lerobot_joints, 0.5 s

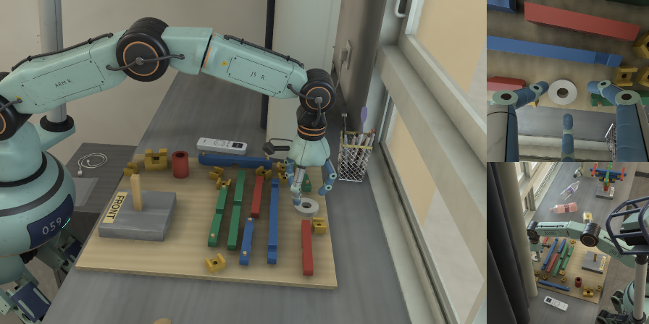R joints -20 51 47 -4 72 -66, 609 229 861, 0 0 -100, 5 100 0, 68, tips 0 -42 146, 37 21 147, -37 21 147. Torso joints 186. Base. Camera 801 -591 1466, -33 77 -54, 91 41 3
{"j1.pos": -20.2, "j2.pos": 50.5, "j3.pos": 47.1, "j4.pos": -3.7, "j5.pos": 72.2, "j6.pos": -66.2, "grip.pos": 48, "thumb_x.pos": 0.0, "thumb_y.pos": -42.0, "thumb_z.pos": 146.3, "index_x.pos": 36.5, "index_y.pos": 21.0, "index_z.pos": 146.5, "middle_x.pos": -36.5, "middle_y.pos": 21.0, "middle_z.pos": 146.5, "t1.pos": 186.1, "forward.pos": 0.0, "left.pos": 0.0, "turn_left.pos": 0.0}

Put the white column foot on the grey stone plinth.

{"j1.pos": -19.8, "j2.pos": 52.1, "j3.pos": 45.5, "j4.pos": -3.6, "j5.pos": 72.1, "j6.pos": -66.7, "grip.pos": 48, "thumb_x.pos": 0.0, "thumb_y.pos": -42.3, "thumb_z.pos": 146.3, "index_x.pos": 36.8, "index_y.pos": 21.3, "index_z.pos": 146.6, "middle_x.pos": -36.8, "middle_y.pos": 21.3, "middle_z.pos": 146.6, "t1.pos": 186.1, "forward.pos": 0.0, "left.pos": 0.0, "turn_left.pos": 0.0}
